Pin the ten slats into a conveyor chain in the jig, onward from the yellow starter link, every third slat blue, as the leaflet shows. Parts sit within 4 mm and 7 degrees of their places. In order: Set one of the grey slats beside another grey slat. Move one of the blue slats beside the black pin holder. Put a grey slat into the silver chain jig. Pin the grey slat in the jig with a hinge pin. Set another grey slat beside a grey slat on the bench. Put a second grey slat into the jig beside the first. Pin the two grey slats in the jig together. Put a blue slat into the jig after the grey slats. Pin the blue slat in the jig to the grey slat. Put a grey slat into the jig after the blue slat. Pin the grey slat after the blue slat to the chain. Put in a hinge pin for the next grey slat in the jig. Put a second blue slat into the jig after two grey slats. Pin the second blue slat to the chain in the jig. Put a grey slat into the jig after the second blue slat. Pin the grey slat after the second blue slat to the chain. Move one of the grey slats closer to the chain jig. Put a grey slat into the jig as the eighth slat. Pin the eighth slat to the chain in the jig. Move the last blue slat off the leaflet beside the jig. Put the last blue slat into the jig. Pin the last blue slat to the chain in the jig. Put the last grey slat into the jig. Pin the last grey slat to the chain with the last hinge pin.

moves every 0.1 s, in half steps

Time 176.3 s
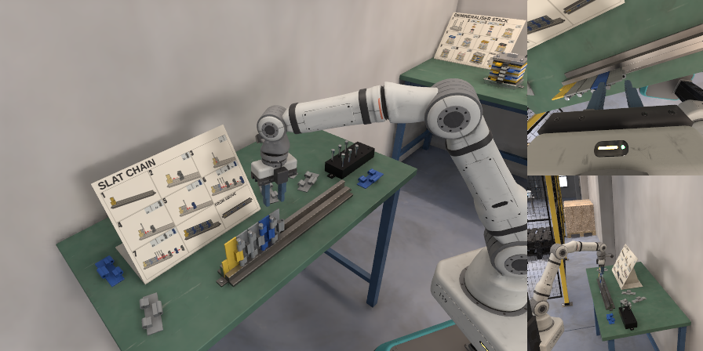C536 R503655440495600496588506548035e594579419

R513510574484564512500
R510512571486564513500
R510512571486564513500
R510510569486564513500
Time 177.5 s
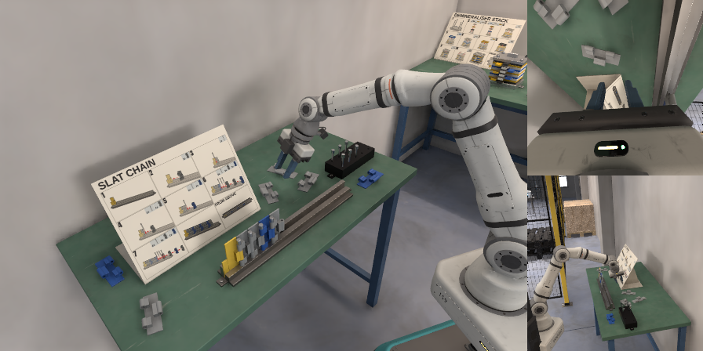C536 R509662486457590500548523415036e604578434

R510514571486564513500
R512516572486564513500
R513516574486564513500
R515518576486564513500
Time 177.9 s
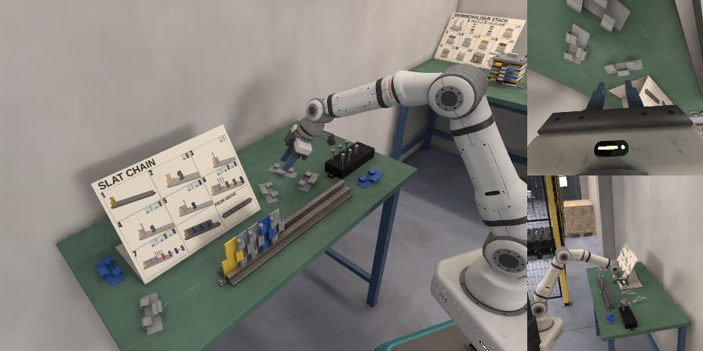C536 R511666502451586512501514401036e604580438

R514522578488562513500
R511528573489558511500
R507534566489552509500
R500536546492540508500
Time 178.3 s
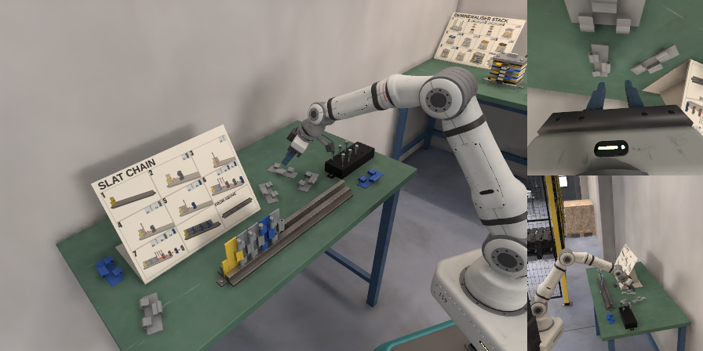C536 R513672517452584525459504409036e602584444

R496534524495528505500
R495526509497514503500
R497516503
R499508502
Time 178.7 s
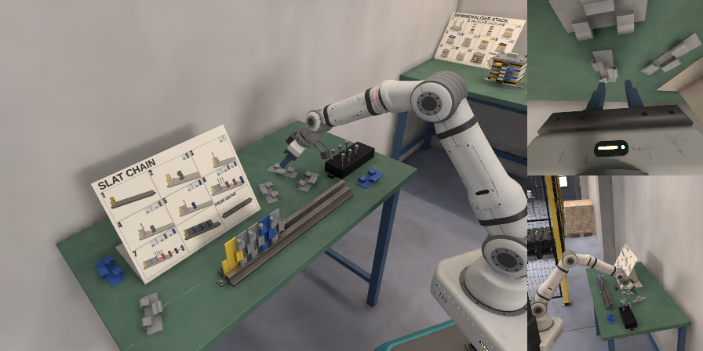C536 R513677521453584528448500415036e600586447

hold
hold
R500500500
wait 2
R495514505501500498500
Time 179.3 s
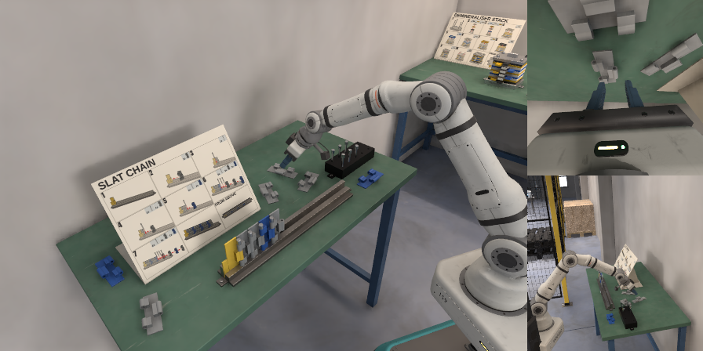C536 R512678521453584529448500415036e599586447

R489530511
R483540516
R484538514
R486532513
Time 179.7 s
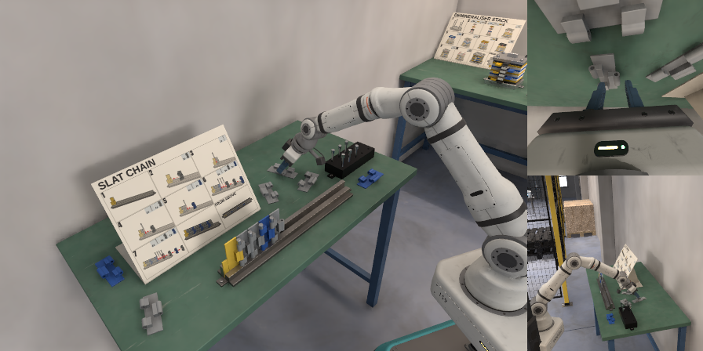C536 R509686524454584529448500415036e595591450

R487528509
R490520508
R493512504
R495506503
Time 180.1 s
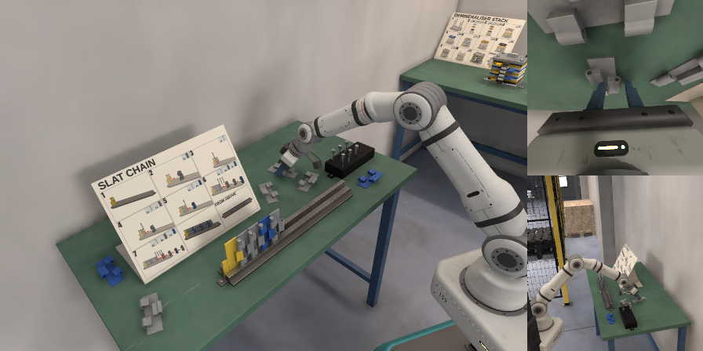C536 R507689525454584529448501415036e593595453

hold
hold
R502500499500500500464
hold
R500500500
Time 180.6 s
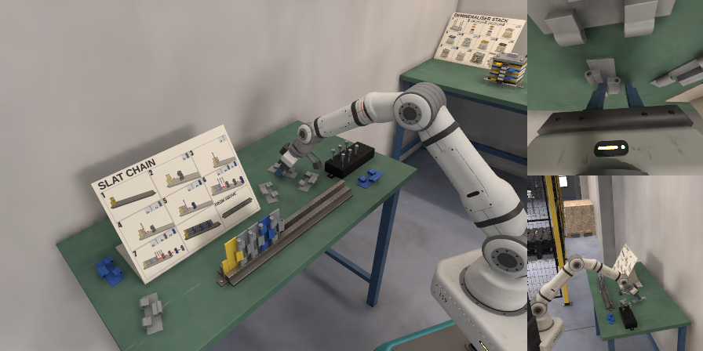C536 R507690525454584529448501415034e593595453

hold
hold
hold
hold
hold
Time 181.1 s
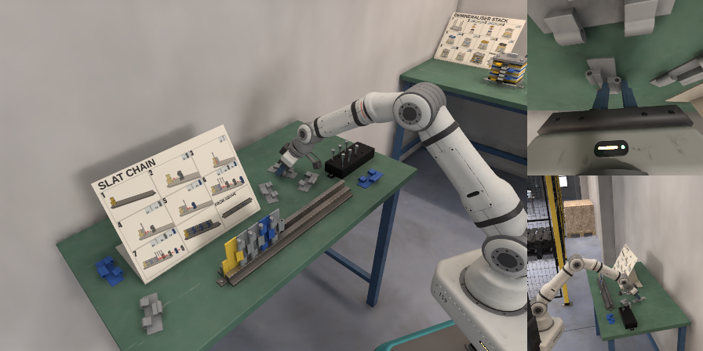C536 R507690525454584529448501415022e593595453

R500480500
R500460500501498498500
R501438498505492495500
R502428492513484489500
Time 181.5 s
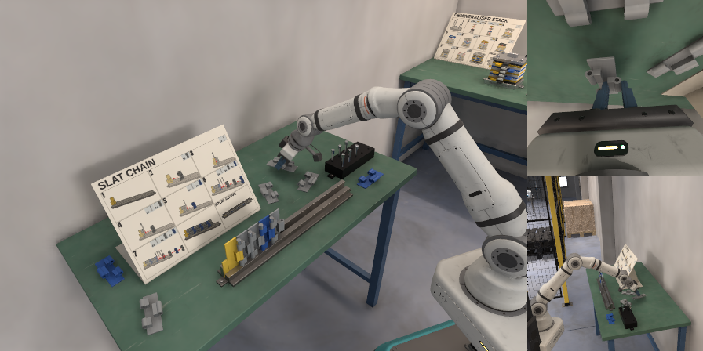C536 R507681525455584529451504413022e594592451

R508420479524470482500
R511420466530460475500
R513432452533456470500
R514448442535456470500
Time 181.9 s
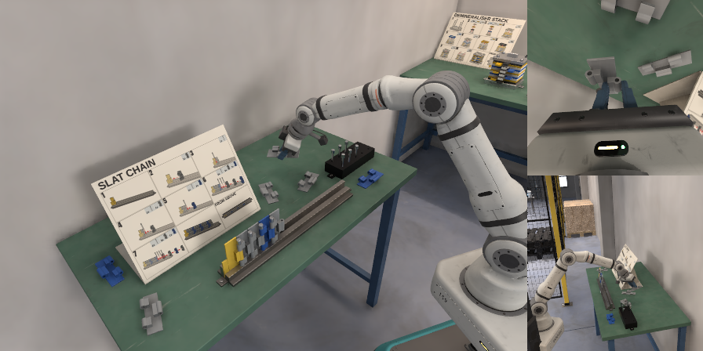C536 R509665517461585536481531407022e599584442

R515464436535456470500
R518476432535456470500
R516484432533454470500
R516488432533454472500
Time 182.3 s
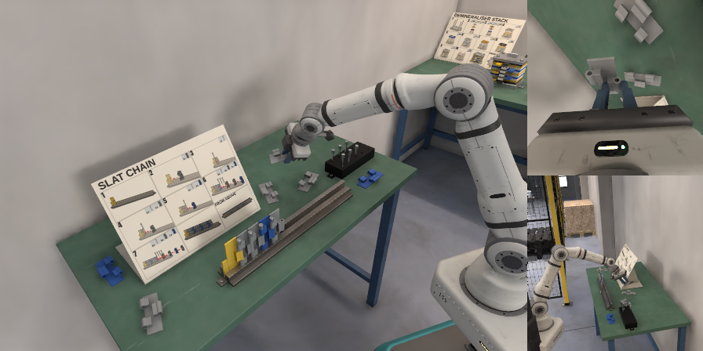C536 R513661503465582546521554418022e604577430

R516492434533456472500
R516494434535456470500
R515494436535456470500
R513494435533454470500
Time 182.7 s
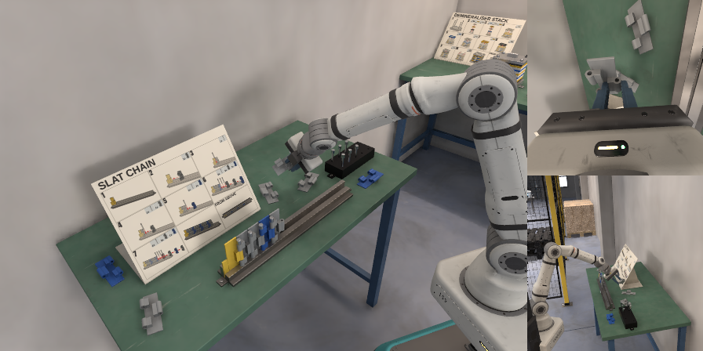C536 R517659489466576555556564447022e610572421

R513496435533454470500
R514500433533456472500
R514498433535456472500
R514498433535456470500
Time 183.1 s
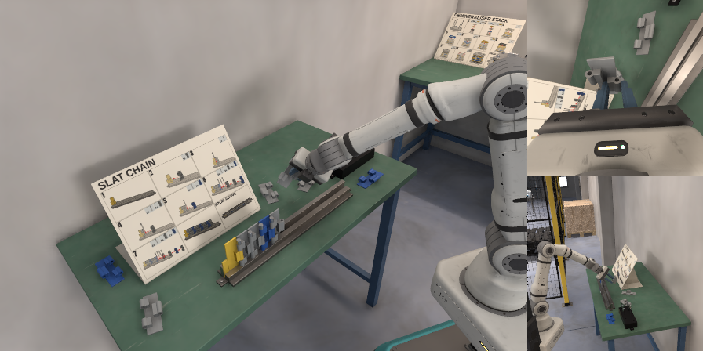C536 R520659475462569562581557486022e616569414

R514500431533456470500
R513500429533454472500
R514500427535454472500
R514502425535456470500
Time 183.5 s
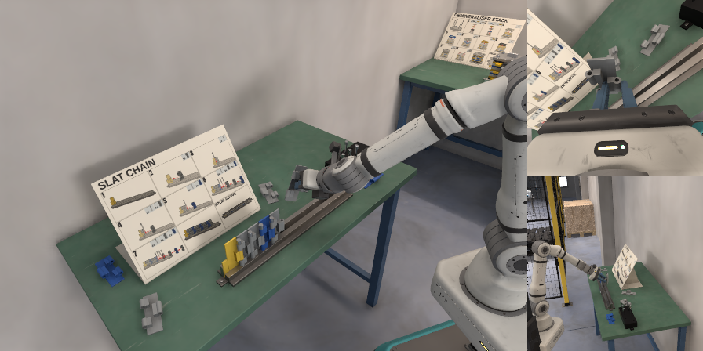C536 R523659459454561564589537528022e622567408

R515506423533456470500
R512514425533456472500
R501528442530460475500
R489542466525466478500
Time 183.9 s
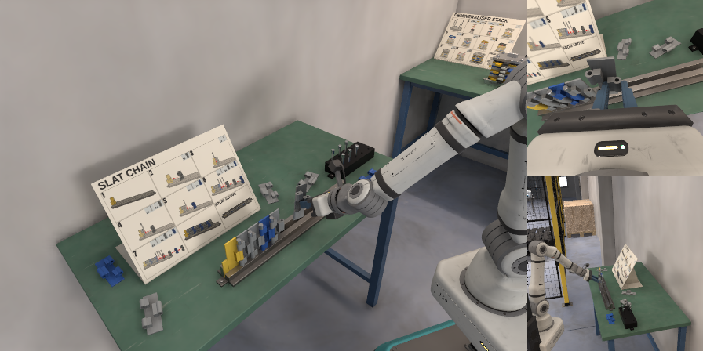C536 R524663446446556563580509559022e624566404

R480542490517474484500
R479532507513482489500
R484520512
R489512509
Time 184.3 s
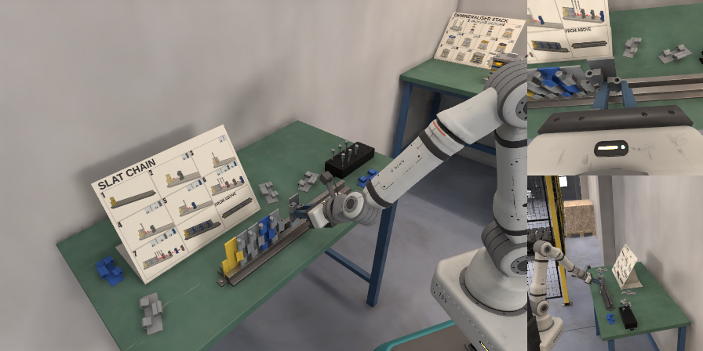C536 R521669446444555562573499568022e616568405

hold
hold
R500500500
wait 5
R494502507499498502500
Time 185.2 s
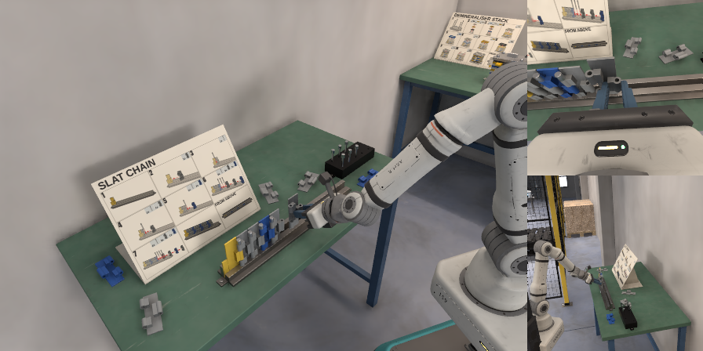C536 R520670447444555562573499568022e615569405

R486502513498496501500
R484504514
R485506510
R490508506
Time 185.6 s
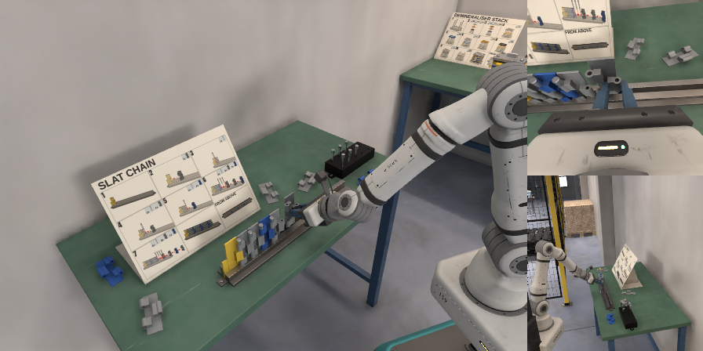C536 R517671449442555560572500569022e613569407

R495512503
R500516500
R500520500
R499522498
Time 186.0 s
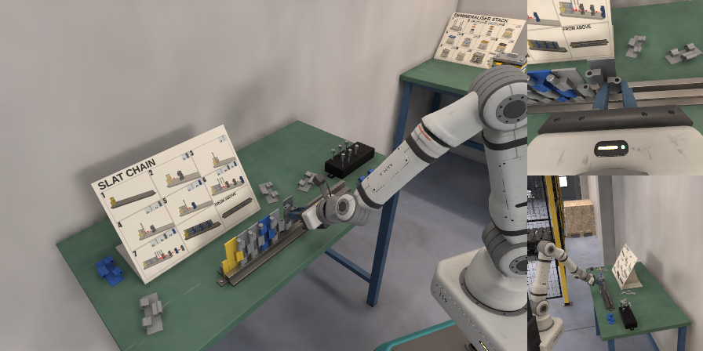C536 R517674450442555560572500569022e610571407

R499520498
R497512497
R495502495
R491502489
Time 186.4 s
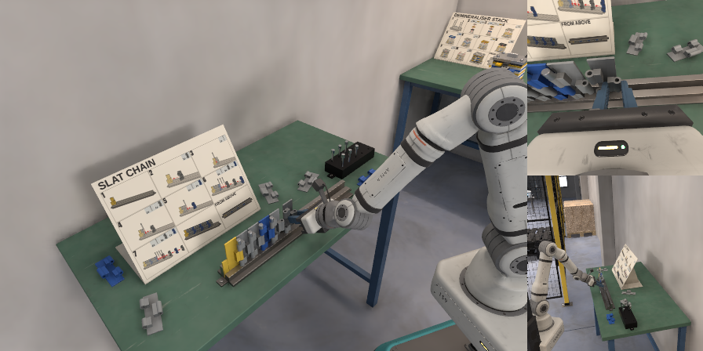C536 R516677449442555560572500569022e607572407

R487502488
R489502489
R492500492
R495500495
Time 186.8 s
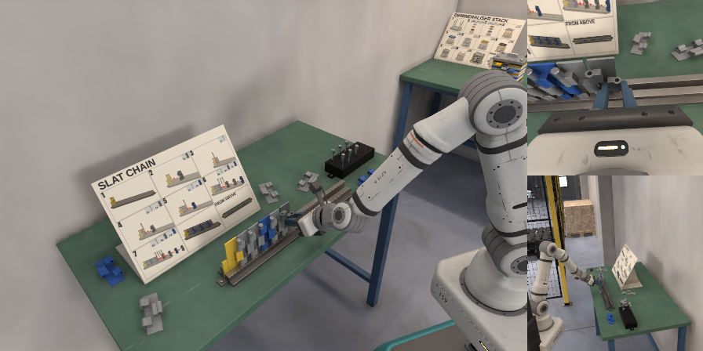C536 R514677447442555560572500569022e606572406

hold
hold
R500502500500500500510
R500502500500500500508
hold
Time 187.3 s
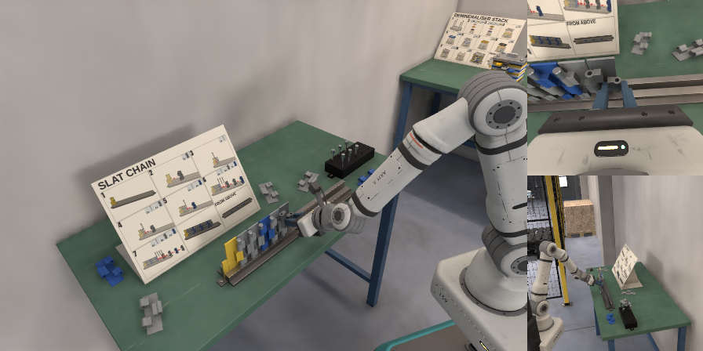C536 R513677446442555560572500569023e605572406

R498500499
hold
hold
hold
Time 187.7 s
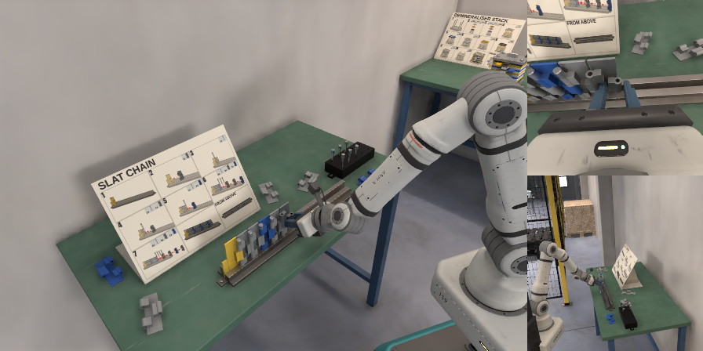C536 R513677446442555560572500569030e605572406

R511488489
R525476476
R538460467502498501500
R543444472506498500500
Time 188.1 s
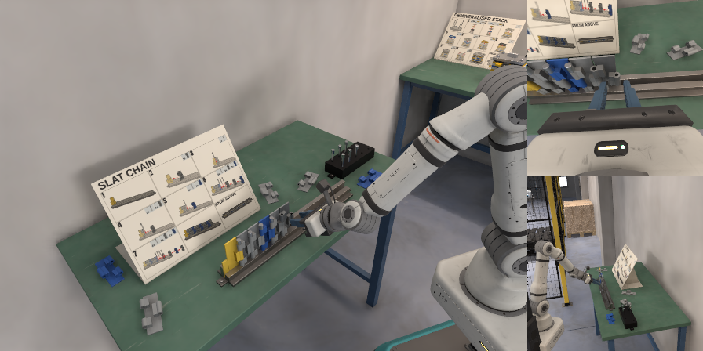C536 R518672442442555560572500570030e612570404

R544418508514506495500
R543402549517516492500
R547414587517524484500
R553436610514530473500
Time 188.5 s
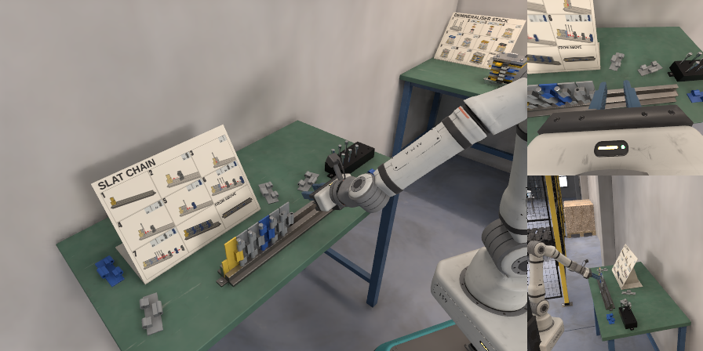C536 R527654450451551571578488562030e628566404

R558462621506536462500
R564478625497538458500
R566490624487536455500
R568496622477532454500
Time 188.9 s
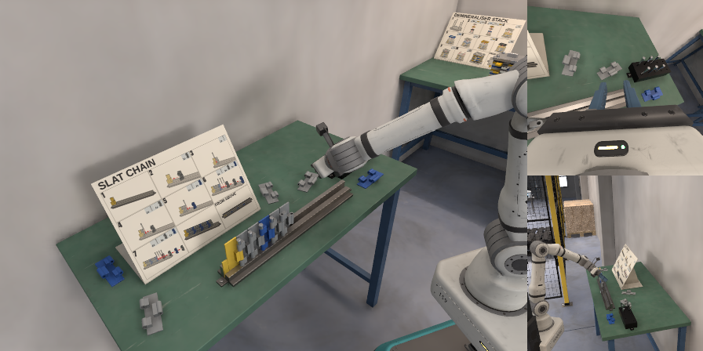C536 R542648479491563577583462541030e625566408

R567502620466528458500
R565506619458524464500
R562508616453516473500
R558508613451510483500
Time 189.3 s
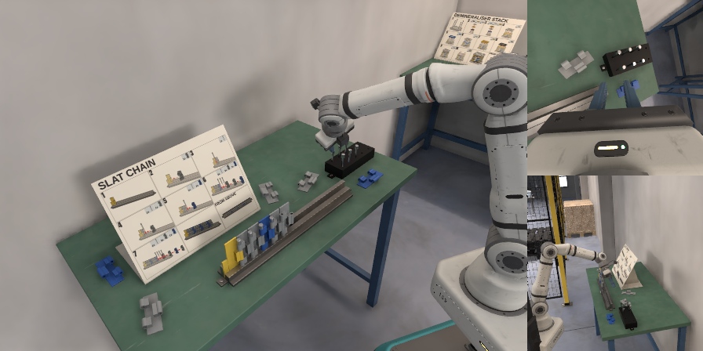C536 R555649503518583552579456542030e617570420

R557508613450504495500
R552508614449498503500
R550510613455490513500
R547514610459486520500
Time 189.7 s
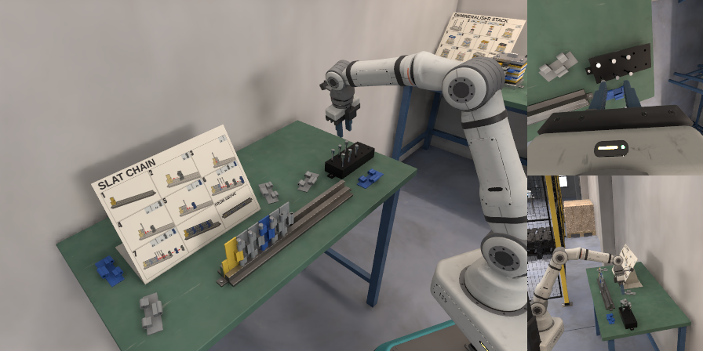C536 R565651527513597520579477557030e614577440

R540524596468486520500
R531538579474486518500
R517544544480488513500
R508542517486490507500
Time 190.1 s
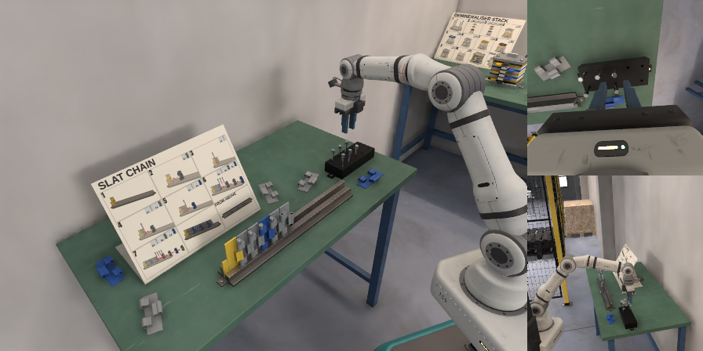C536 R571659541501600502574498567030e614587458

R502532501493494502500
R501520498
R501510498
R498504499
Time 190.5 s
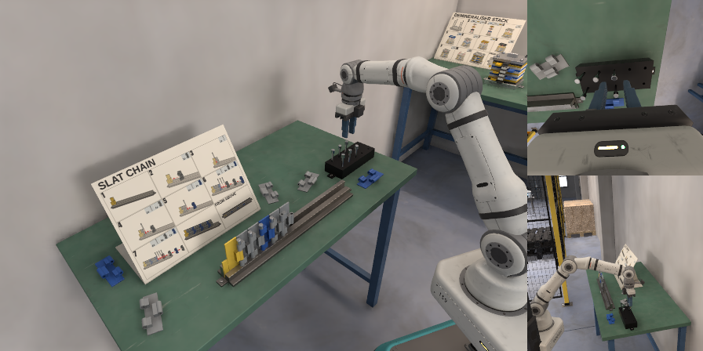C536 R571663541500600500573500568030e614588460

hold
R500500500
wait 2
R501514498
R501528496498500501500
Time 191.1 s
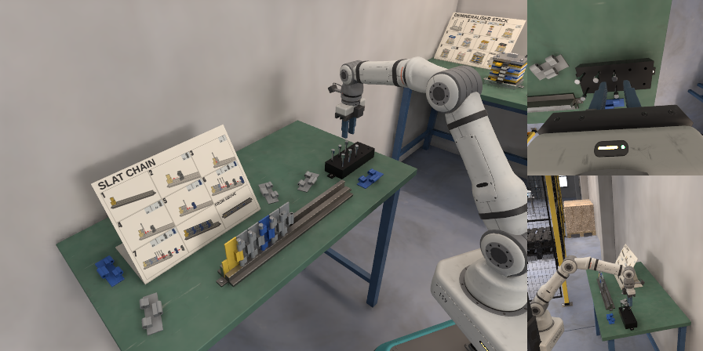C536 R571664541500600500573500568030e614588460

R501536498
R502532501
R502526501
R500518500
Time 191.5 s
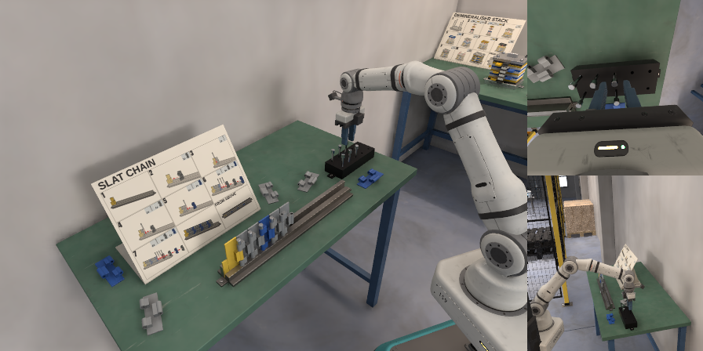C536 R571671540500600499573501568030e614589462

hold
hold
hold
R500500500500500500470
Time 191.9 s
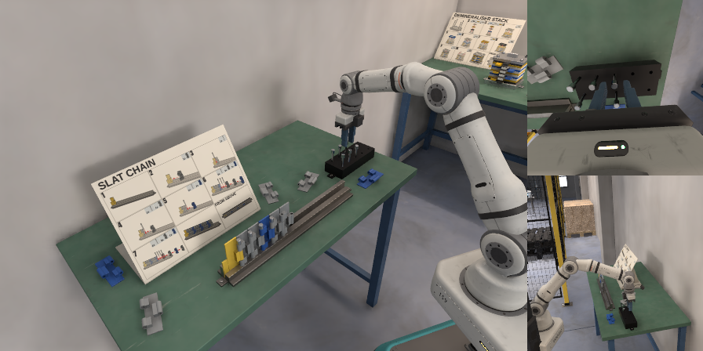C536 R571672540500600499573501568030e614590462

hold
hold
hold
hold
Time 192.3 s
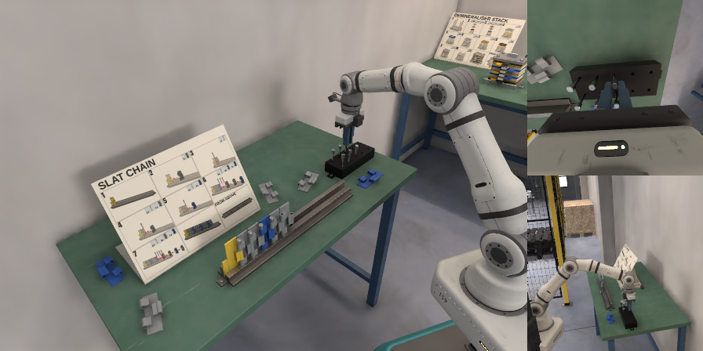C536 R571672540500600499573501568011e614590462

hold
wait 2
R500480500
R500458500
R501442498
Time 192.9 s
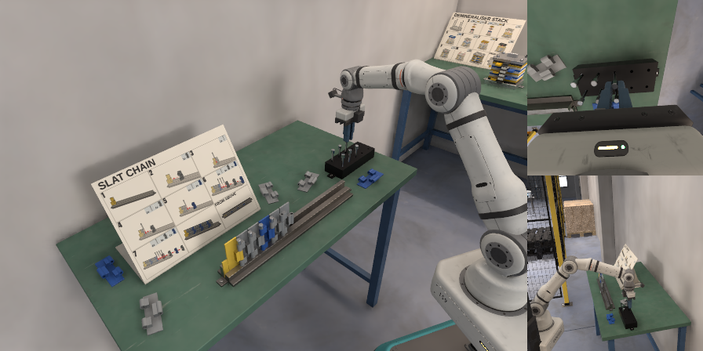C536 R571666540500600499573501568011e614589461

R500436500
R500426500
R500412500
R500392500
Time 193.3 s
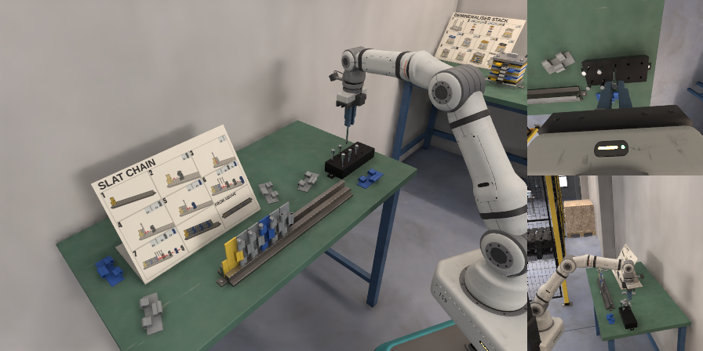C536 R571649540500600499573501568011e615587459

R500378500
R495374495
R489382480
R467414446
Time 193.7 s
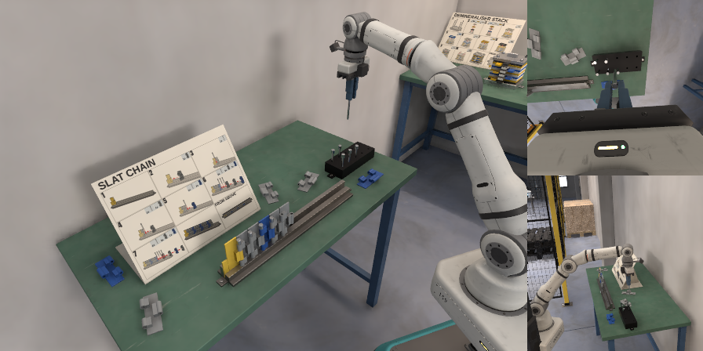C536 R570626539500600499573501568011e614588460

R445450411
R432474391
R431486388
R431492388
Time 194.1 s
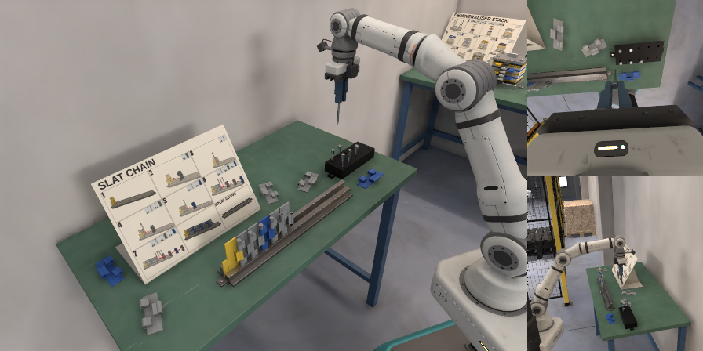C536 R556619515500600500573500568011e612580446

R431494386500500500500
R431496386
R433498389
R431500388
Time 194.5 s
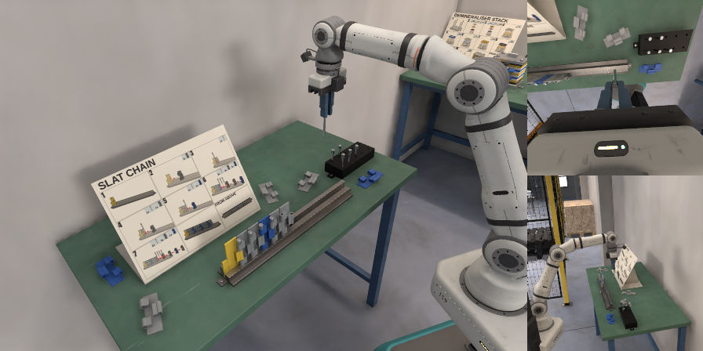C536 R543618494500600500573500568011e611575433

R431502386
R431504386
R433504389
R433508389
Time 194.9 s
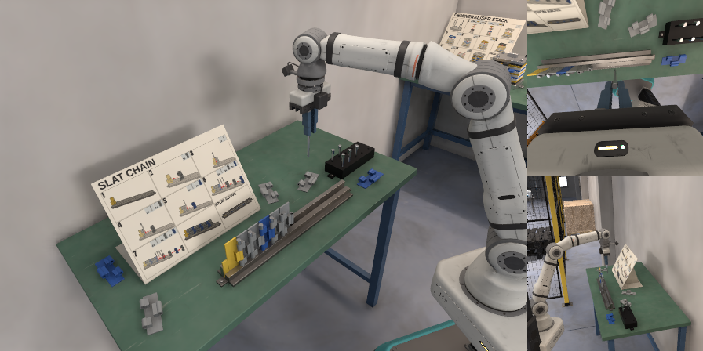C536 R527619466500600500573499568011e609573424

R433516389
R432528391
R436538398
R447552419
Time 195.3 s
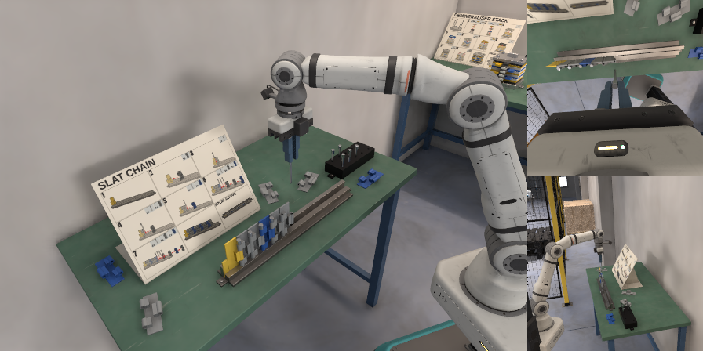C536 R514626444501600500573499568011e603574417

R461560444
R475556470
R484542490
R489528501
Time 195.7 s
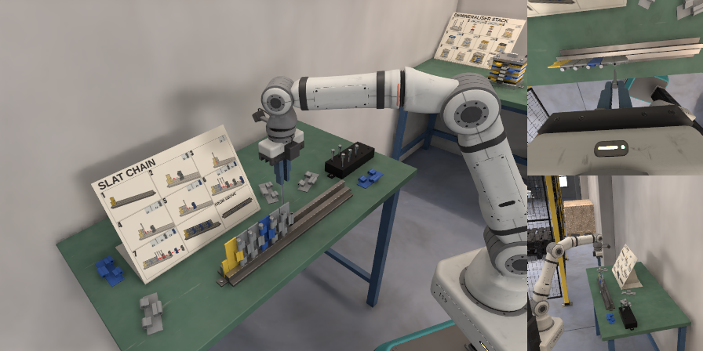C536 R509636438500600500573500568011e599576415

R492518506
R497510503
hold
hold
